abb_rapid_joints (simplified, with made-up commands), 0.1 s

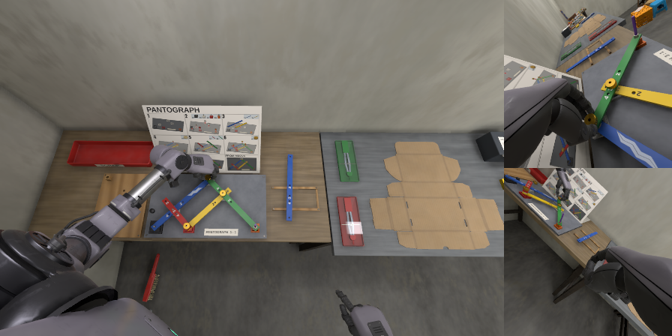R joints -38 27 131 41 -57 -34, 251 -270 166, 0 0 -100, 70 71 0, 0, tips 33 78 95, 26 110 121, 5 40 64, -11 37 59, -27 36 54. L joints -10 26 89 57 -56 -56, 368 362 51, -2 0 -100, -72 70 2, 17, tips 14 -30 124, 22 -63 125, 5 -62 125, -12 -43 56, -28 -40 51. Torso joints 623. Base. Head 35 68. Camera 207 33 939, 31 22 -93, 57 -82 0
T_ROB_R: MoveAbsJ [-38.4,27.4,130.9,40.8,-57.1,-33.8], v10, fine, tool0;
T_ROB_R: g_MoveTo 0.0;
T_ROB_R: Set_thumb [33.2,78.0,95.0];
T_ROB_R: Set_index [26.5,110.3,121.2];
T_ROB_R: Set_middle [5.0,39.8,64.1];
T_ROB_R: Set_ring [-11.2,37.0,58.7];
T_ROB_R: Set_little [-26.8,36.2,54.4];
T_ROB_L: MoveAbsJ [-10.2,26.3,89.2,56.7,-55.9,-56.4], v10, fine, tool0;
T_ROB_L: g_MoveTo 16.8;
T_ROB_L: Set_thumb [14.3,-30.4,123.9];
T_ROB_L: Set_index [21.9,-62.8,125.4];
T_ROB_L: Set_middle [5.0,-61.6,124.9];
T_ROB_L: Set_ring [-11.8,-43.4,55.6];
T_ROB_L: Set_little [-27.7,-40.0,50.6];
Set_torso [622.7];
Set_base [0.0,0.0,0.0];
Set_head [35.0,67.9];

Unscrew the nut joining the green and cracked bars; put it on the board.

T_ROB_R: MoveAbsJ [-38.5,27.4,130.9,40.7,-57.1,-33.8], v10, fine, tool0;
T_ROB_R: Set_thumb [32.9,78.1,94.4];
T_ROB_R: Set_index [26.3,110.4,121.2];
T_ROB_R: Set_middle [5.0,40.0,64.7];
T_ROB_R: Set_ring [-11.1,37.1,58.6];
T_ROB_R: Set_little [-26.6,36.2,54.4];
T_ROB_L: MoveAbsJ [-16.2,19.9,94.1,32.1,-42.9,-20.7], v1000, fine, tool0;
T_ROB_L: g_MoveTo 2.2;
T_ROB_L: Set_thumb [18.9,-59.1,111.9];
T_ROB_L: Set_index [20.9,-46.4,119.4];
T_ROB_L: Set_middle [5.0,-47.8,118.9];
T_ROB_L: Set_ring [-11.6,-42.8,55.8];
T_ROB_L: Set_little [-27.4,-39.8,51.1];
Set_base [0.0,0.1,0.0];
